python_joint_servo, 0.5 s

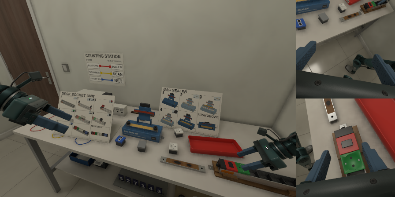R joints 81 83 -103 79 -42 60 -87, 444 -458 101, 30 59 -75, 89 -47 -1, 62. L joints 58 58 -27 102 -68 89 -17, 455 224 342, 15 -74 -66, -88 -40 24, 110. Torso joints 402. Base. Camera 121 -9 564, 91 -8 -41, -9 -100 0
right.servo_j([1.419, 1.452, -1.794, 1.370, -0.727, 1.049, -1.527])
right.gripper.move(0.062)
left.servo_j([1.020, 1.007, -0.472, 1.781, -1.187, 1.562, -0.297])
left.gripper.move(0.110)
torso.move(0.402)
base.move(0.000, 0.000, 0.000)

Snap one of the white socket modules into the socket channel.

right.servo_j([1.486, 1.507, -1.738, 1.717, -1.083, 0.706, -0.798])
left.servo_j([1.020, 1.006, -0.473, 1.780, -1.187, 1.562, -0.297])
